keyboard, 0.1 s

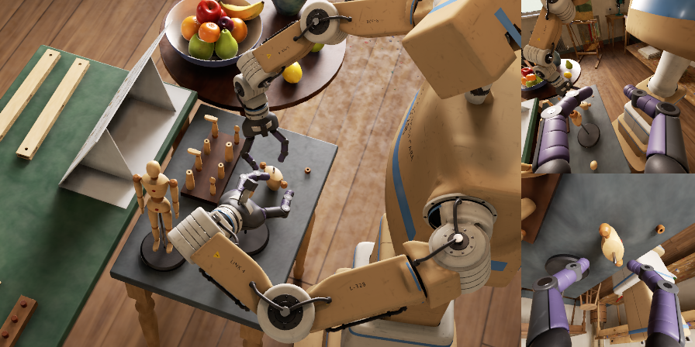R 68 1619 1159, 20 93 -32, 93 -9 35, 53, tips 0 -35 146, 0 35 147. L 69 1270 848, 59 35 72, 77 4 -64, 43, tips 0 30 146, 0 -30 147. Base. Camera 2464, 2 82 57, 100 -3 0

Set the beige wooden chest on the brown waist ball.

R> d2 f4 w1 q5 j1
